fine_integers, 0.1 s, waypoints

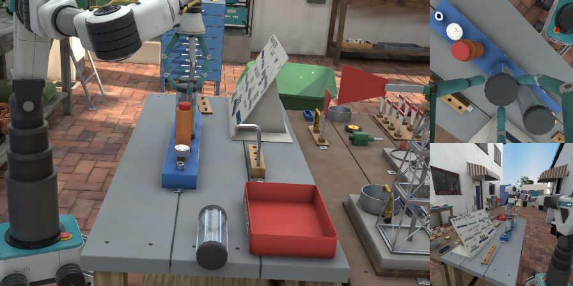R 396 -357 192, 0 0 -100, 19 98 0, 63, tips 0 -38 199, 33 19 200, -32 19 199. Base. Camera -129 -1680 574, 40 85 -36, 91 -40 6
39555,-35720,19189,-3069,-31235,-10,6286,0,-3819,19858,3301,1883,19956,-3236,1854,19920,0,0,0

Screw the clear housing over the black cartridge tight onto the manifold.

39542,-35753,19167,12781,-28649,-26,6845,0,-4069,19886,3568,2041,19942,-3501,1983,19917,31,-15,-1
